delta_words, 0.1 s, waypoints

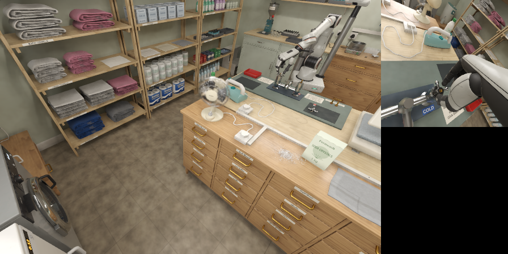R 808 629 1452, 0 100 0, -100 0 -2, 16, tips 21 39 176, 21 92 178, 9 62 105, -14 57 94, -30 56 85. Base. Camera 1662, 2 66 75, 100 -2 0

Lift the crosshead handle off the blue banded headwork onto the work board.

R down 11 tipaway 0 close 5t500503500i500495500m500500500r500500500l500500499 B500500500
